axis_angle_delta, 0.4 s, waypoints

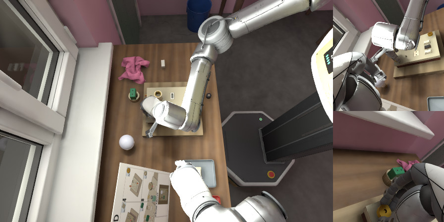R 664 -5 85, 0 -1 -100, 63 -78 1, 18, tips 16 34 134, 26 68 135, 7 67 135, -11 44 64. L 531 269 288, 0 0 -100, -51 86 1, 73, tips 9 10 133, 16 -111 135, 7 -47 80, -11 -43 71. Base. Camera 578 290 871, 2 -37 -93, -100 0 -3

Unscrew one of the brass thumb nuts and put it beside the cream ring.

right position: 0.1 -0.1 0.1; rotation: 0.00 0.01 1.00 47.2; gripper: 0.2; thumb: 0.1 1.5 -0.5; index: -0.2 -0.8 -0.2; middle: -0.1 -0.7 -0.3; ring: 0.0 0.1 -0.3
left position: 0.0 -0.1 0.0; gripper: 7.3; thumb: 0.0 -0.1 0.0; index: 0.0 -0.2 0.0; middle: 0.0 0.0 0.0; ring: 0.0 0.0 0.0
base: 0.0 0.0 0.0
